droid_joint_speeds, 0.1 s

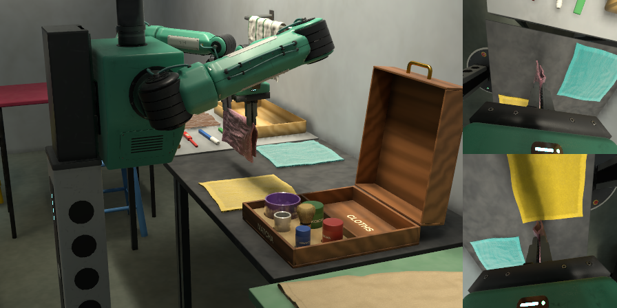R joints 108 1 -102 101 -77 74 7, 445 134 195, 3 3 -100, -100 0 -3, 4. L joints 113 75 -110 128 -85 85 -38, 443 348 195, 5 -4 -100, 100 0 5, 4. Torso joints 595. Base. Camera -321 -1751 732, 33 89 -30, 94 -35 -1

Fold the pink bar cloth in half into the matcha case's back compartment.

[0.04, 0.15, 0.00, 0.09, -0.03, 0.00, -0.05, 0.99, -0.01, -0.18, 0.06, -0.05, 0.06, -0.01, 0.12, 0.99, 0.000, 0.000, 0.000, 0.00]
